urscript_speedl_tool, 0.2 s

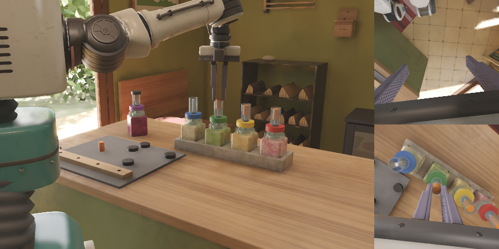R 106 238 1207, 0 100 0, 99 0 -15, 18. L -668 150 839, 0 100 0, -94 0 -34, 128. Base. Camera 439, 0 27 96, 100 0 0

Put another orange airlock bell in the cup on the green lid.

speedl(in_tool([0.000, 0.000, 0.000, 0.00, 0.00, 0.00]), a=5) # right
rq_move(184) # right
speedl(in_tool([0.000, 0.000, 0.000, 0.00, 0.00, 0.00]), a=5) # left
rq_move(0) # left
set_base([0.000, 0.000, 0.00])
